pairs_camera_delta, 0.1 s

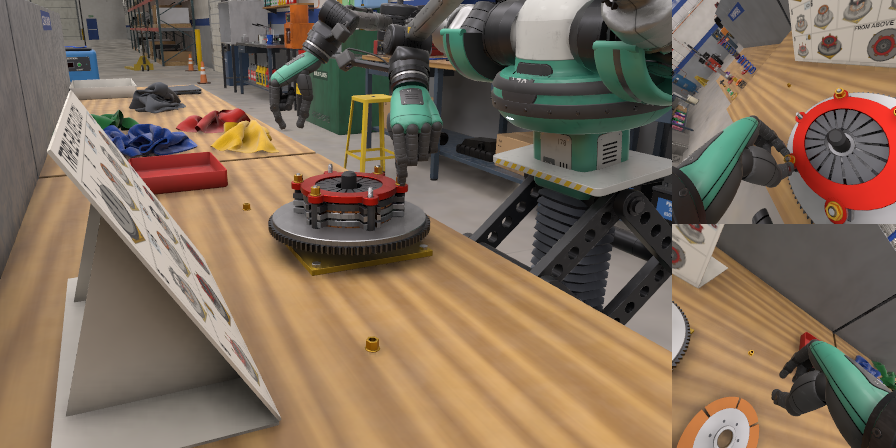R -90 -205 1157, 2 94 33, -98 8 -19, 9, tips 15 29 125, 15 64 126, 6 43 74, -10 40 66, -22 39 60. L 103 -77 904, 1 94 33, 0 -33 94, 1, tips 13 -36 125, 16 -58 125, 7 -45 63, -11 -42 56, -22 -42 51. Base. Camera 342, -1 -95 -32

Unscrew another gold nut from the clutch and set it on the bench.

R: position x=+0 y=+0 z=+0 rotation rx=+0.0 ry=-0.1 rz=+0.0 grip=+1 thumb thumb_x=+0 thumb_y=+0 thumb_z=+0 index index_x=+0 index_y=+0 index_z=+0 middle middle_x=+0 middle_y=+0 middle_z=-1 ring ring_x=+0 ring_y=+0 ring_z=+0 little little_x=+0 little_y=+0 little_z=+0 | L: position x=+0 y=+0 z=+1 rotation rx=-0.1 ry=-12.8 rz=-4.4 grip=-1 thumb thumb_x=+3 thumb_y=-16 thumb_z=-5 index index_x=+2 index_y=+13 index_z=-5 middle middle_x=+0 middle_y=+0 middle_z=+0 ring ring_x=+0 ring_y=-1 ring_z=-1 little little_x=+1 little_y=+1 little_z=+1 | base forward=+0 left=+0 turn_left=+0.0
